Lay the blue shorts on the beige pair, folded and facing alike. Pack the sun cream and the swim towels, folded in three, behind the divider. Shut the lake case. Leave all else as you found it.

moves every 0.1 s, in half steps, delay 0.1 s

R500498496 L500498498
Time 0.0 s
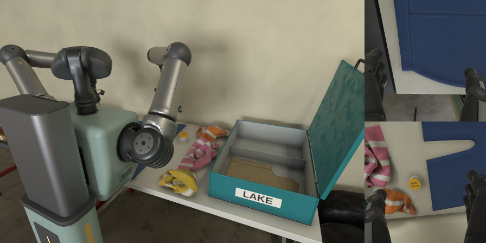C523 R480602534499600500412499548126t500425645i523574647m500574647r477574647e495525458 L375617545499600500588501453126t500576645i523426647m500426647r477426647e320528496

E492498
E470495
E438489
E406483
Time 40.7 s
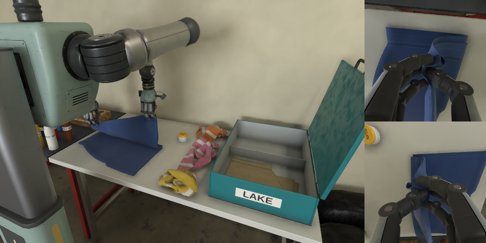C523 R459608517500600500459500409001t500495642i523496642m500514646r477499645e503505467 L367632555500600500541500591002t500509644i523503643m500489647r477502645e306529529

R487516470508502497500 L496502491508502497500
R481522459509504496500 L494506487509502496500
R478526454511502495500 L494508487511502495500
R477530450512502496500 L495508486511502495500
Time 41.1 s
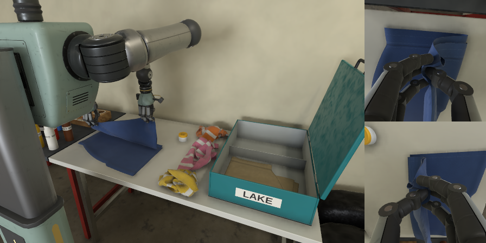C523 R456611512502600504458505410001t500495642i523496642m500514646r477498644e504507466 L366633554502600504542496591002t500509644i523503643m500489647r477503645e303530527

R476532448512504496500 L495508486511502495500
R475534447512504496500 L495508486514502495500
R474534450512502496500 L494508487514502495500
R474534450513502494500 L494510487513502494500i500503499
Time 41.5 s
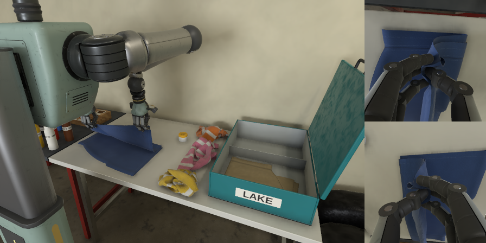C523 R451618502506599513456514411001t500496642i523496642m500514646r477497644e505512466 L365635552506599513543486589002t500509644i523503642m500489647r477503645e297531524

R476536451513504494500e474530523 L494510487513502494500
R477540453514504495500e472532522 L492512486513502494500
R477542457514504495500 L492514486513502494500
R478546459515504494500 L494518485515502494500
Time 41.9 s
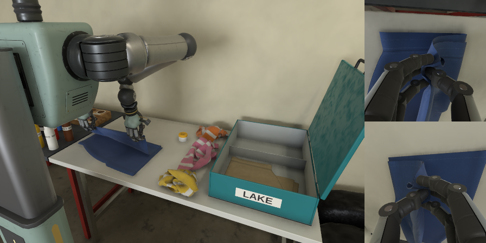C523 R445627492511597522455525414001t500496642i523496642m500514646r477497644e500519471 L363638550511597522544476586002t500508644i523503643m500489647r477503645e292532520

R482550461517504493500 L494524485517502493500
R484554463518502495500 L493528483519502492500
R484554467518502495500m500486495 L494526485519502492500
R487552470517504493500 L495524486516502491500
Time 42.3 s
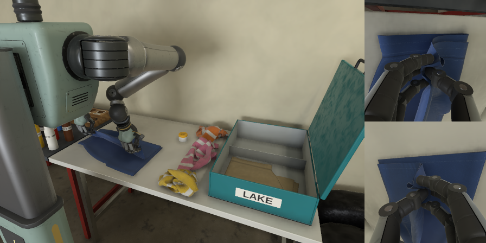C523 R441638484516593533454537419001t500496642i523496642m500514646r477497644e489531476 L362644547516593533544463582002t500508644i523504643m500489647r477503645e287535516

R486548473515504494500 L494524487514502492500
R489538478512502496500 L495520489514502495500
R493530483509502496500e451532507 L497514492511500495500
R496516488e460512509 L499506496
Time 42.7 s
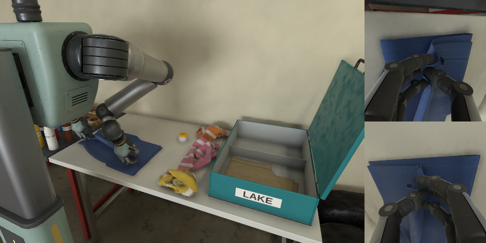C523 R438648480520588543454547425000t500496642i523496642m500514646r477497644e477545478 L361649545521588543543453577002t500508644i523504643m500489647r477503645e283538512

Re486500505
R502500496
hold
hold
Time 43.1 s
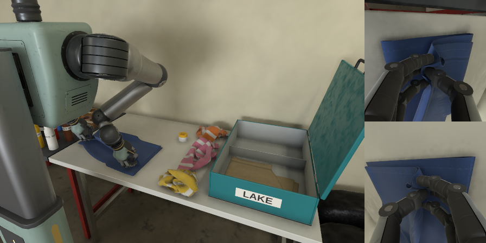C523 R438651479522587545454550426000t500496642i523496642m500514646r477497644e472547479 L361650545522587545542450576002t500508644i523504643m500489647r477503645e283539511

L499498498
R500498497
Rt500514492m500487495 Lt500481489i500502499
R502498496497500502500t500503497i500509503m500495498r500506501 L500498497497500502500t500492495i500492502m500506497r500496500
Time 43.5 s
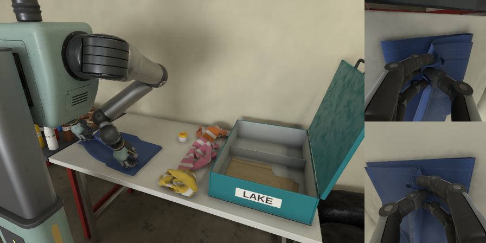C523 R438651478522587545454550426000t500496642i523496642m500514646r477497644e472547479 L361650545522587545542450576002t500508644i523504643m500489647r477503645e283539511

R503498498493500505500t500482502i500524505m500511500r500522503 L500498497493500505500t500514501i500473505m500487500r500478503
R503498498491500504500t500469504i500538505m500517501r500536503 L503496500492500506500t500524501i500468504m500480499r500467502
R502496499489500505500t500469504i500530503m500520501r500531502 L502498499487500506500t500532502i500465502m500480500r500470501
R500496497487500506500t500475501m500517500r500519500 L500498497486500508500t500524501i500478500m500482499r500482500
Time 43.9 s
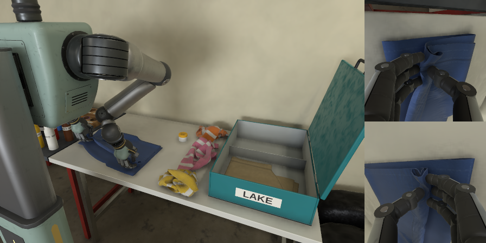C523 R438651478520589541453545424019t500484643i523516646m500521647r477514646e476544479 L361650545520589541544454578019t500517644i523484647m500480647r477486647e284538512

R500496497486500508500t500486499i500511499r500512499e547486484 L500496497487500506500t500514500r500486500
R499498498486500508500t500493499e551496479 L500498497487500506500
R500498497486500508500t500497500r500505500 L500498497486500508500m500498500
R503498498486500508500e538492481 L502498499486500508500
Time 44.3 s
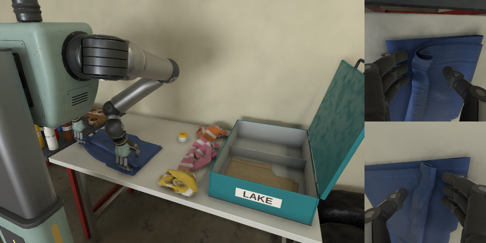C523 R438651478515594531451535420059t500461645i523536647m500538647r477536646e485542476 L360650544516594532545465582059t500539645i523463647m500463646r477464647e287538515

R502496499487500506500 L500498497486500508500
R500498497487500506500 L500498497487500506500
R500498500487500506500 L502498499487502506500
R502498499492500506500 L499498498489500505500
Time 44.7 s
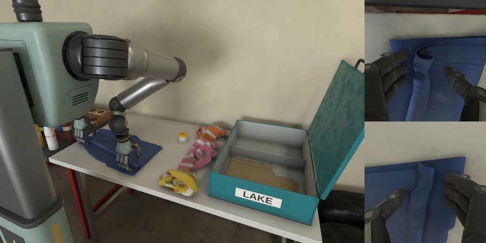C523 R438650478511597521450524417061t500460645i523538646m500538647r477538647e491540473 L360650544511597522547476585060t500540645i523462647m500462647r477462647e291538518

R500498497493500505500 L500498497493500505500
L500498497497500502500
R500498497 L500498497498500501500
hold
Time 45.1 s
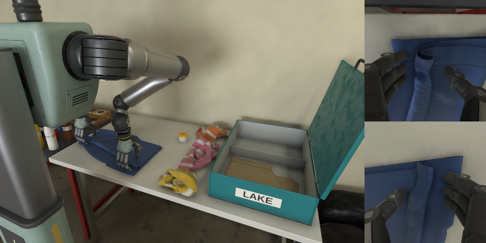C523 R438650478507598516449517416061t500460645i523538646m500538647r477538647e494539472 L360650544508598516548482586060t500540645i523462647m500462647r477462647e293538520

hold
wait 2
R502500499
L502498496
R502500499
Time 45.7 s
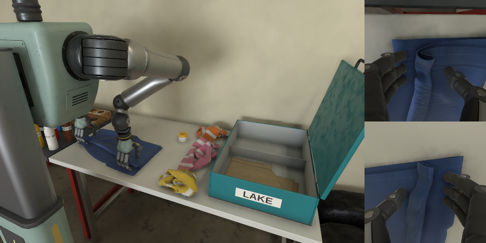C523 R438650478507598516449518416061t500460645i523538646m500538647r477538647e494539472 L360650544508598516548483586060t500540645i523462647m500462647r477462647e294538520

hold
hold
hold
R500500497494500502500 L502500499494500502500
R500502497486498505500 L502500499487500506500
